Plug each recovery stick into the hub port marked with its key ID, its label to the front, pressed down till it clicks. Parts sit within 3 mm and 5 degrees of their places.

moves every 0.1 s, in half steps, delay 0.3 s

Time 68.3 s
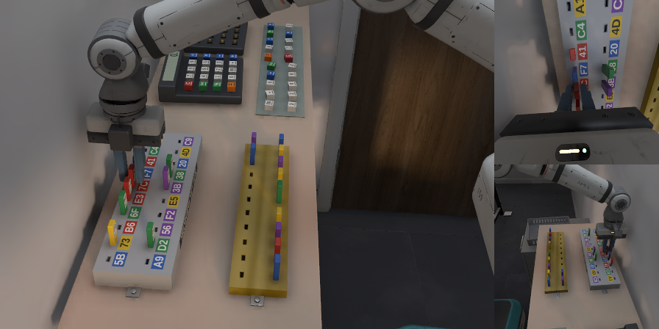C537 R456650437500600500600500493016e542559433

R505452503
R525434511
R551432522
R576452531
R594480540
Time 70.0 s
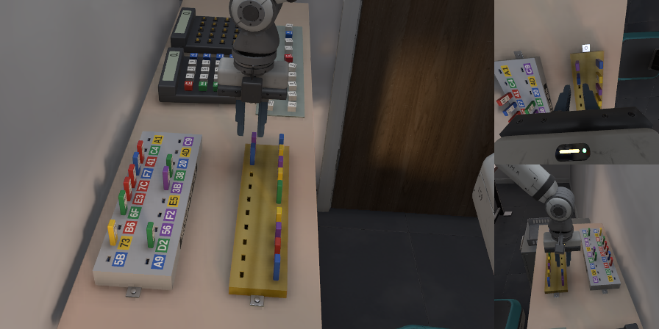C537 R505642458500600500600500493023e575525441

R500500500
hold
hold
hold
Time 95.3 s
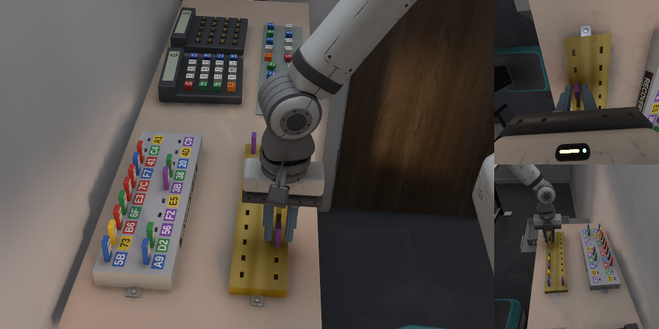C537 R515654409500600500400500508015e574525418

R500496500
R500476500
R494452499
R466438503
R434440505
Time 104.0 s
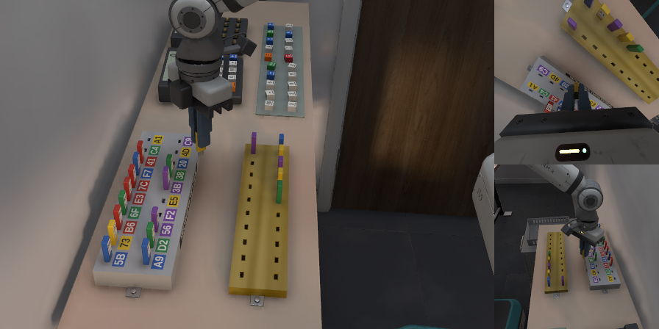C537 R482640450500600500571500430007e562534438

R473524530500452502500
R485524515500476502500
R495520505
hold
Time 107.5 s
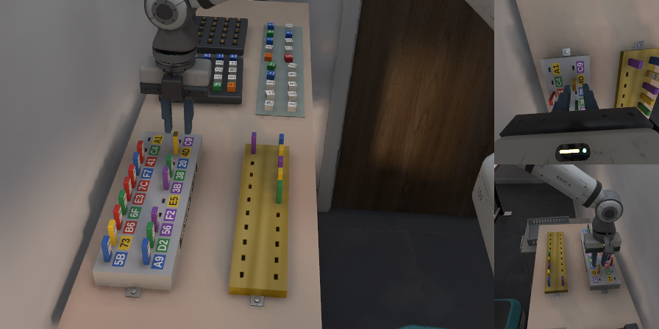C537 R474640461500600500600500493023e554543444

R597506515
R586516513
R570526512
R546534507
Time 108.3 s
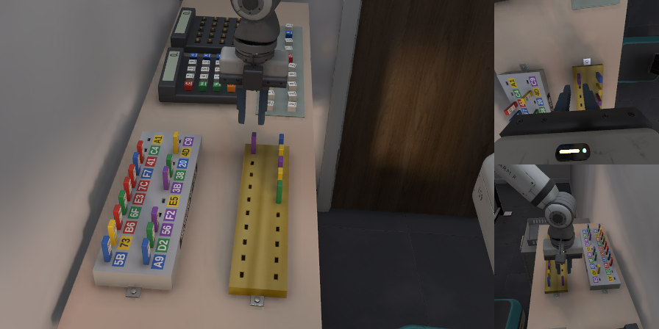C537 R505641466499600500600501493023e575526445

hold
hold
R500518500
R500538500
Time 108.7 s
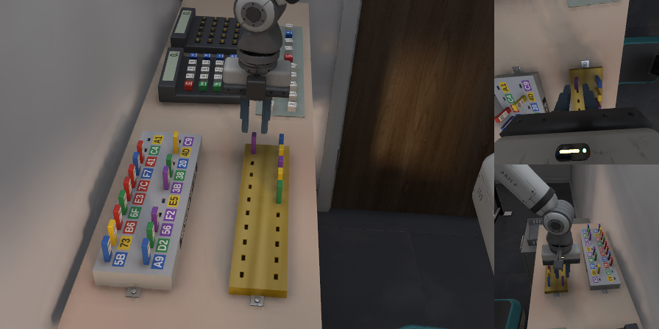C537 R506645467500600500600500493023e573527446

R500544500
R500534498
R500518498
R500506500
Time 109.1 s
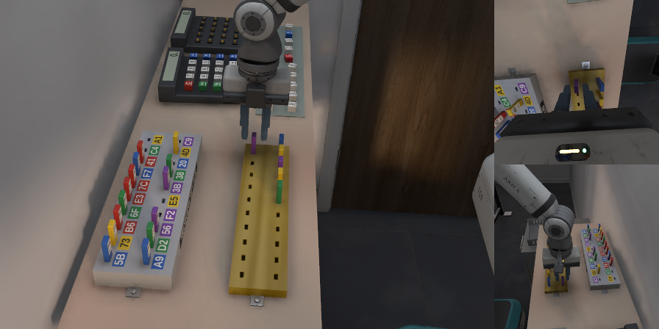C537 R506650467500600500600500493023e571528446

hold
R502498500500500500477
R500500500
R500500500
hold
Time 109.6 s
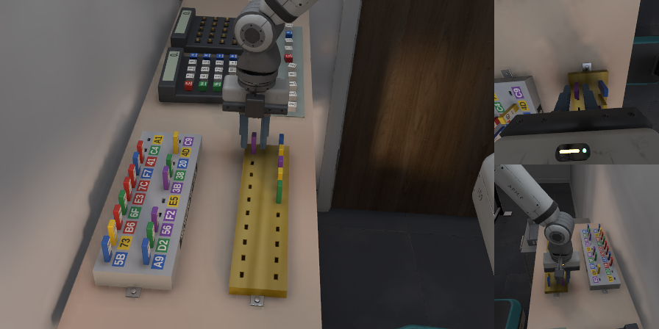C537 R506654467500600500600500493023e569530447

hold
hold
hold
hold
R500496500
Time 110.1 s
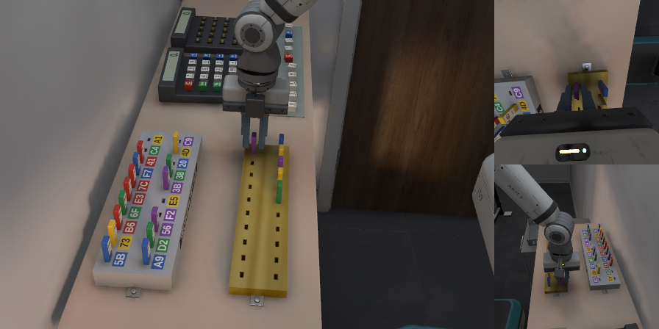C537 R506654467500600500600500493012e569530447

R500476500
R497452495
R478438472
R456438446
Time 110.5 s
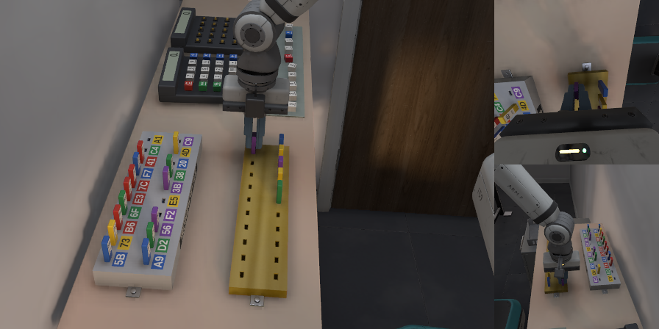C537 R506653467500600500600500493007e569530447

R438460425
R429480414
R427496411
R427500411
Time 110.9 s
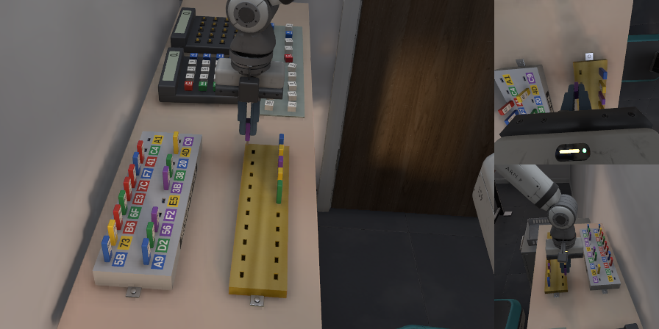C537 R502642461500600500600500493007e572527443

R429500411
R429500413
R434502418
R442506428
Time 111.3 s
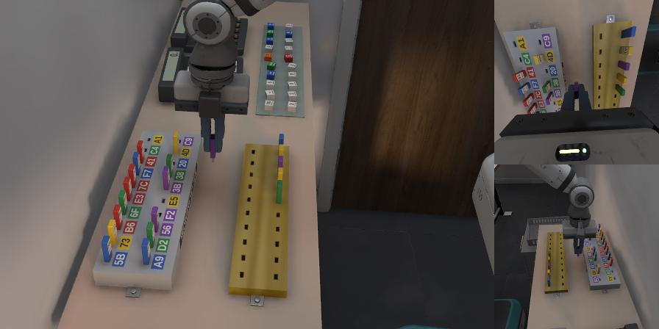C537 R487640443500600500600500493007e564532434

R456516444
R469524459
R483526479
R494522493
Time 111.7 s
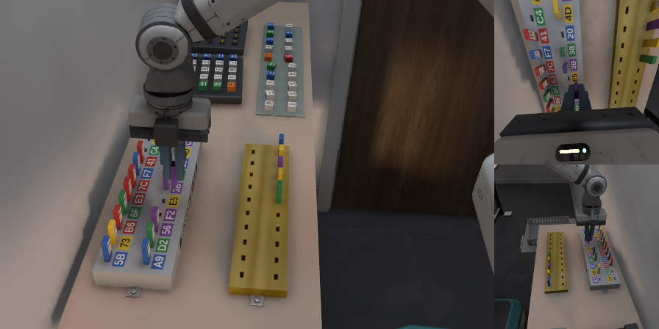C537 R473640425500600500600500493007e556540427

hold
R500504502
hold
hold
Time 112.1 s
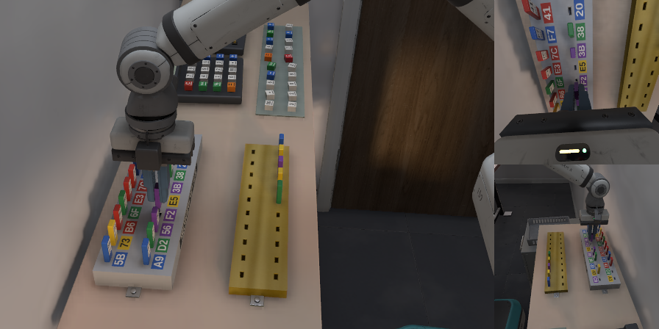C537 R469645420500600500600500493007e551545424

R500508500
R502516500
R502522500
R500522500
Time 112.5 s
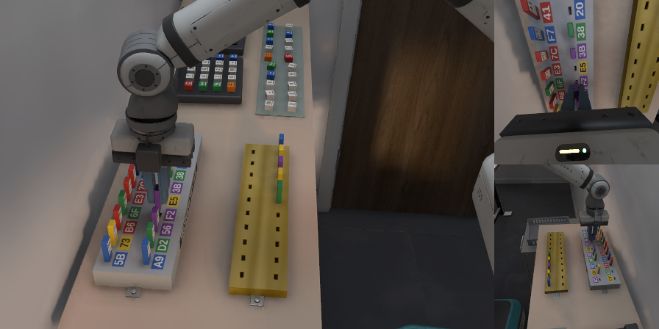C537 R469646420500600500600500493007e551546424

R500524500
R500528500
R500500500
hold
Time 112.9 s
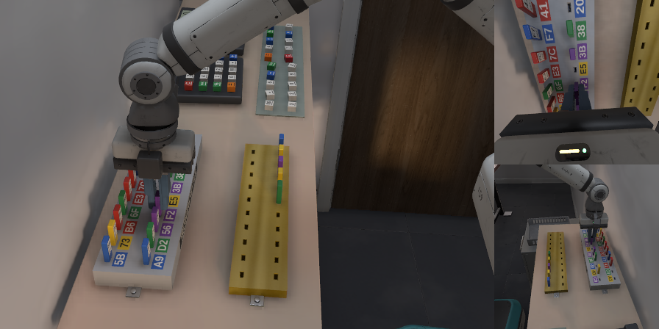C537 R469649420499600500600500493007e550547424

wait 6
R500500500500500500510
R500500500500500500508
hold
R500502500
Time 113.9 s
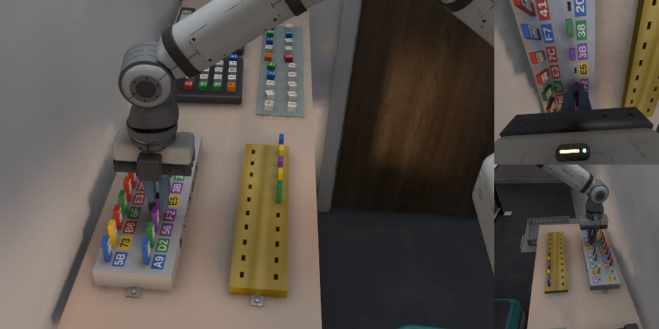C537 R469650420500600500600500493007e550547424

R500502500
R500496500500500500508
R500476500
R504454501
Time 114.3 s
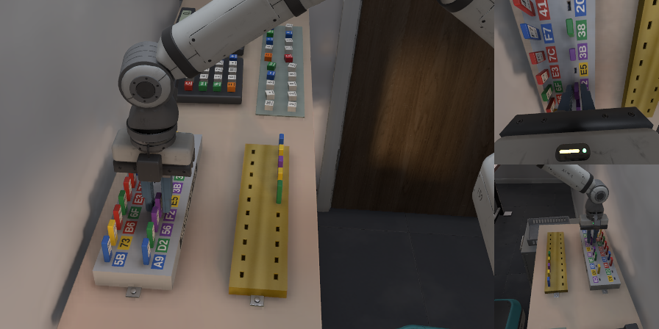C537 R469650420500600500600500493015e550547424

R522432506
R543426512
R571448518
R593478524
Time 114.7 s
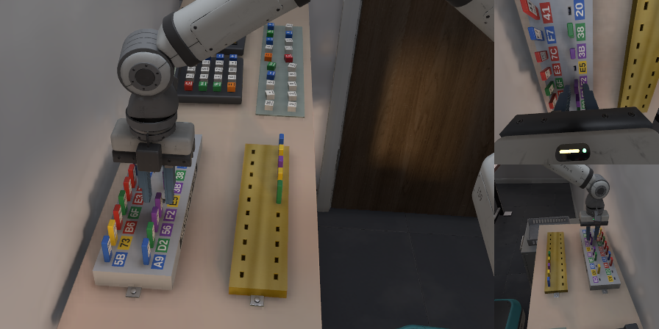C537 R469644420500600500600500493023e551545424

R604494528
R604498530
R604500528
R599504527
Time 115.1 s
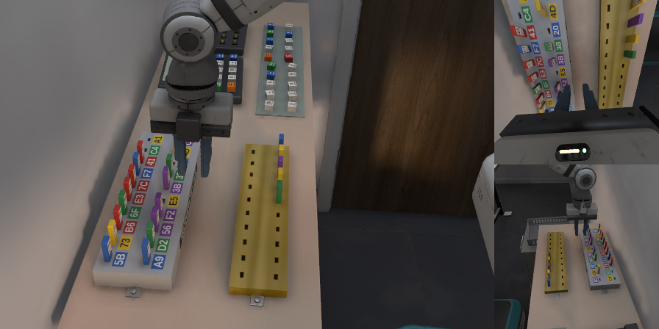C537 R485635424500600500600500493023e564532426

R588514523
R574524522
R552534514
R530538508
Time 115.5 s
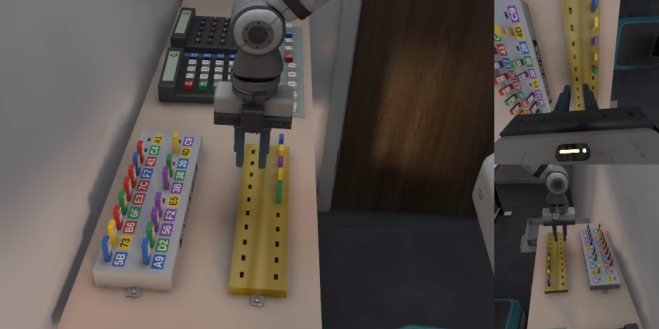C537 R506636430499600500600501493023e578522429

R513534503
R504524501
hold
R500502500
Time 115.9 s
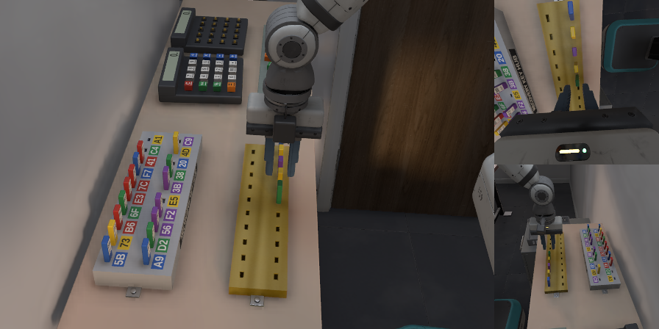C537 R516643433500600500600500493023e582519430

hold
hold
R498518500
R498536500
R500544500
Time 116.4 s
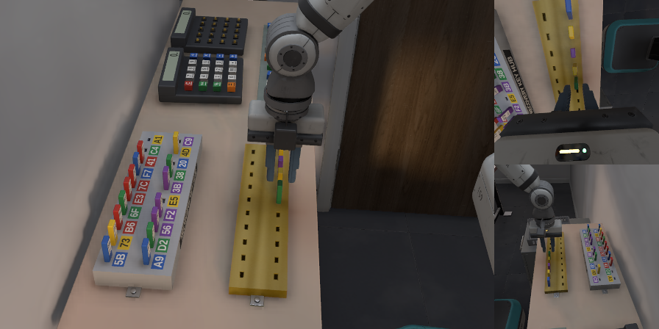C537 R516645433500600500600500493023e581520430

R500534500
R502520500
hold
hold
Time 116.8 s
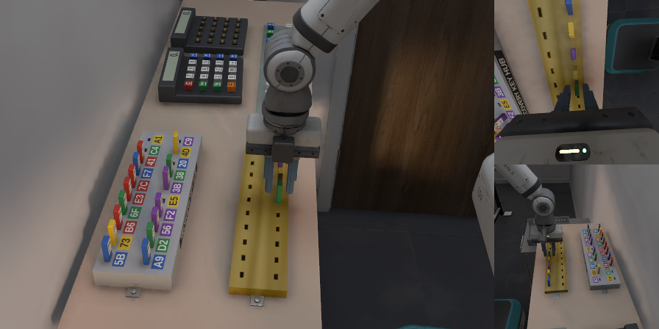C537 R516652433500600500600500493023e577523430

R500498500500500500477
hold
hold
hold
hold
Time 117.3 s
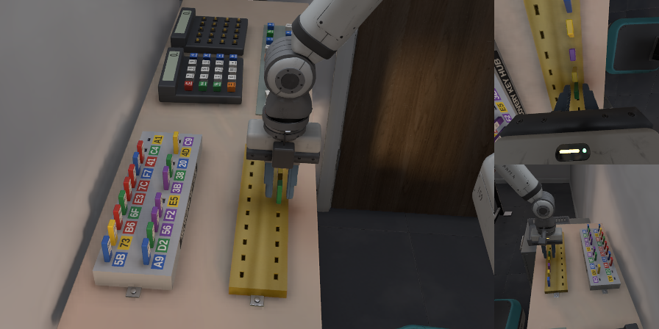C537 R516654433500600500600500493023e575524430

hold
R500496500
R500476500
R496454501
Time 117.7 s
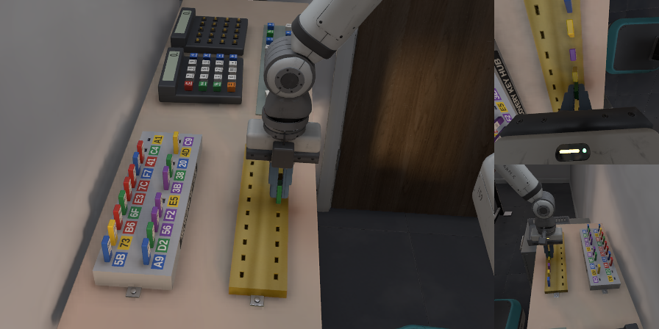C537 R516654433500600500600500493007e575524430

R476434511
R452432524
R426450538
R409474545
